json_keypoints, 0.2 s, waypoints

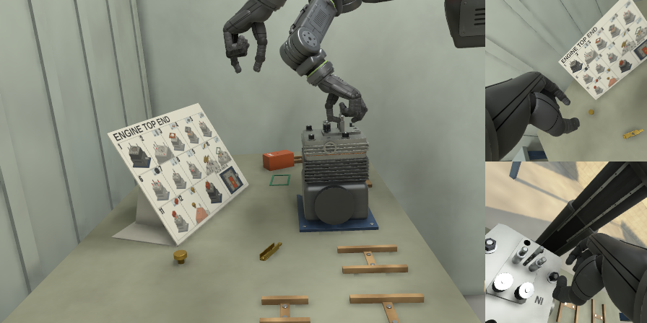R 326 34 979, 0 0 -100, -99 -16 0, 12, tips 14 22 91, 14 57 92, 5 36 62, -9 34 55, -18 33 50. L 453 270 1136, 0 0 -100, -100 0 0, 14, tips 12 -21 104, 13 -59 106, 5 -37 62, -8 -33 55, -18 -33 50. Base. Camera 113 1000 1184, 43 -86 -27, -90 -43 -8
{"right": {"points": [325.9, 33.3, 1098.8, 341.6, 36.1, 978.8, 310.1, 30.9, 978.8], "thumb": [14.1, 22.0, 90.8], "index": [14.3, 56.6, 91.9], "middle": [5.2, 36.3, 61.8], "ring": [-8.7, 34.1, 55.2], "little": [-17.6, 33.1, 49.8]}, "left": {"points": [452.9, 269.9, 1255.7, 436.1, 270.1, 1135.7, 470.2, 270.2, 1135.8], "thumb": [12.3, -21.0, 104.1], "index": [13.1, -58.7, 105.6], "middle": [5.2, -36.8, 62.4], "ring": [-8.1, -33.5, 55.5], "little": [-18.2, -33.1, 49.6]}, "base": [0.0, 0.0, 0.000]}

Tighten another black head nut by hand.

{"right": {"points": [326.4, 33.8, 1096.3, 341.5, 38.1, 976.3, 310.9, 29.6, 976.3], "index": [14.5, 56.6, 92.0], "middle": [5.2, 36.3, 62.0], "ring": [-8.7, 34.1, 55.3], "little": [-18.2, 33.2, 49.1]}, "left": {"points": [453.0, 269.9, 1255.7, 436.1, 270.1, 1135.7, 470.5, 270.2, 1135.7], "thumb": [12.2, -21.1, 104.1], "index": [12.4, -58.5, 105.4], "middle": [5.1, -36.8, 62.6], "ring": [-8.2, -33.4, 55.5], "little": [-18.1, -33.1, 49.0]}}
